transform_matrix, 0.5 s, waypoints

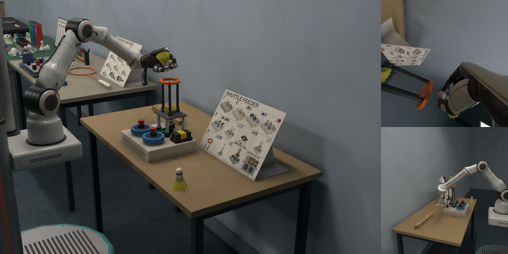R 635 -58 362, -38 -92 5, 90 -36 23, 10, tips 23 43 177, 22 85 179, 9 63 97, -14 59 86, -30 57 78. Base. Camera -409 -1990 875, 49 80 -35, 86 -52 0
matrix: 0.191 0.903 -0.384 0.635 -0.129 -0.365 -0.922 -0.058 -0.973 0.226 0.046 0.362; gripper: 0.010; thumb: 0.023 0.043 0.177; index: 0.022 0.085 0.179; middle: 0.009 0.063 0.097; ring: -0.014 0.059 0.086; little: -0.030 0.057 0.078
base: 0.000 0.000 0.000

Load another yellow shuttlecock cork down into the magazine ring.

matrix: -0.083 0.921 -0.380 0.626 -0.231 -0.389 -0.892 -0.099 -0.969 0.014 0.245 0.368; gripper: 0.000; thumb: 0.022 0.048 0.176; index: 0.022 0.081 0.177; middle: 0.009 0.062 0.097; ring: -0.014 0.058 0.086
